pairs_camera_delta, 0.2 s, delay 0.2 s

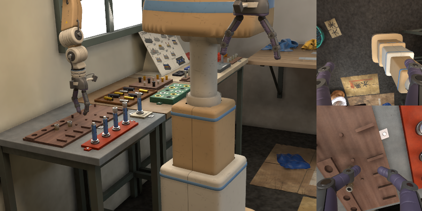R -317 21 1840, 3 95 30, 65 21 -73, 30, tips 0 -24 146, 0 23 147. L 239 -140 1160, 3 95 30, -84 -14 53, 126, tips 0 75 146, 0 -74 147. Base. Camera 641, -3 -95 -30

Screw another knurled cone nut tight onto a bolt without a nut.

R: position x=-25 y=+8 z=+11 rotation rx=-0.9 ry=-16.4 rz=-5.3 grip=+1 thumb thumb_x=+0 thumb_y=+0 thumb_z=+0 index index_x=+0 index_y=+1 index_z=+0 | L: rotation rx=+0.0 ry=+0.0 rz=+0.1 | base forward=+0 left=+0 turn_left=+0.0
